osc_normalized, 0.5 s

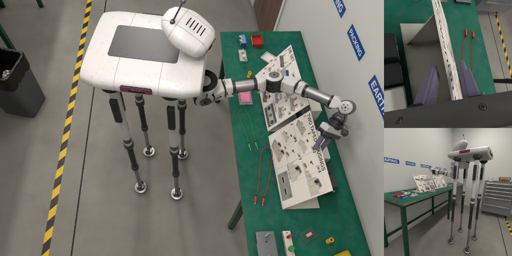R 818 -205 1054, -33 -57 -75, -86 -15 49, 30. Base. Camera 270 -971 2375, -4 51 -86, 99 13 3

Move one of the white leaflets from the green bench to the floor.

[-0.004, -0.004, -0.008, 0.000, 0.000, 0.000, 1.00, 0.000, 0.000, 0.000]
